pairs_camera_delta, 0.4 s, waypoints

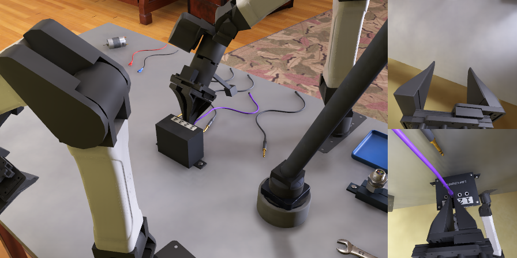R -11 -13 905, -42 91 5, 77 38 -51, 7. L -321 68 718, 5 27 96, 79 58 -21, 75. Camera 604, -3 -79 -61

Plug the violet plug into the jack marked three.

R: position x=+0 y=+0 z=+0 grip=+23 | L: position x=+0 y=+0 z=+0
